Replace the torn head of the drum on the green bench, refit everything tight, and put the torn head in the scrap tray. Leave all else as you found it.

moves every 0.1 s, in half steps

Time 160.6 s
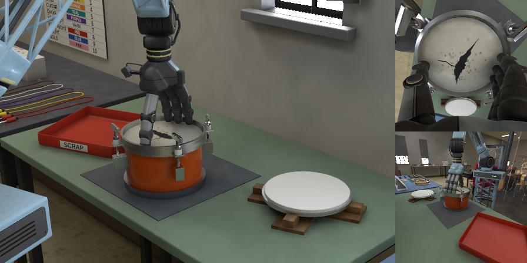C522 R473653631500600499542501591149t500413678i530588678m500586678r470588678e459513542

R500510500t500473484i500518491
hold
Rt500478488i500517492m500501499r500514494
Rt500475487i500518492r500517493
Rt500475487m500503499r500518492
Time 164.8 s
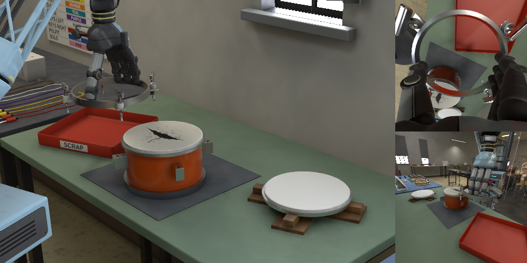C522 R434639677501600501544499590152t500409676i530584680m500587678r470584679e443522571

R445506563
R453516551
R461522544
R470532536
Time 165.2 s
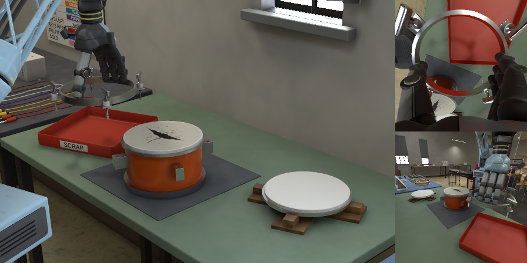C522 R425642687501600500544499590152t500409676i530584680m500587678r470584679e438529581

R475540529
R483550519
R490554510e504528522
R496550503e509524515
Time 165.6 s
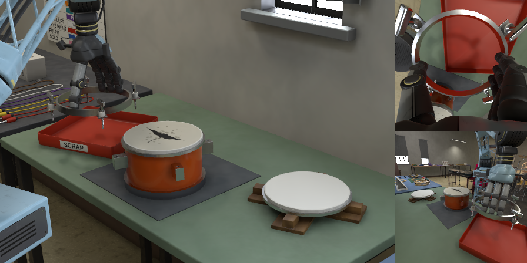C522 R420652693501600501544499590152t500409676i530584680m500587678r470584679e436536587

R498544500
R500536500
R498528500
R502520498
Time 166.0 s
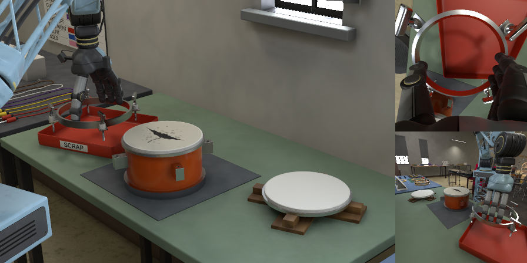C522 R420661693501600501544499590152t500409676i530584680m500587678r470584679e437540590

R502512498
hold
hold
hold
hold
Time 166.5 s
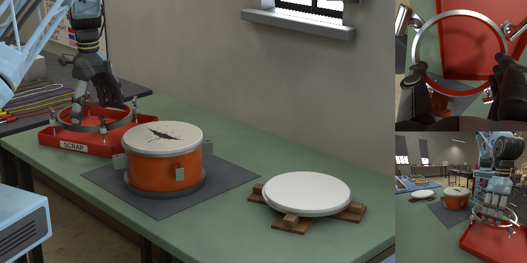C522 R420663693501600501544499590152t500409676i530584680m500587678r470584679e437541590

hold
R497500496500502500500
R497504494
R497512494
R499518496
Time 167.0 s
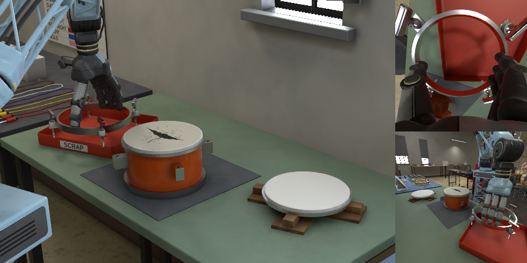C522 R420665692501600501545499589152t500409676i530584680m500587678r470584679e437541590

R500524498
R500528498
R500530500
R500530498
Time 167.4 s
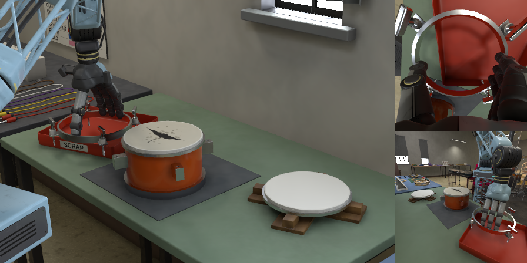C522 R420670692501600501545499589152t500409676i530584680m500587678r470584679e437543592

R502522500
R502516500
R500510500
R500506498
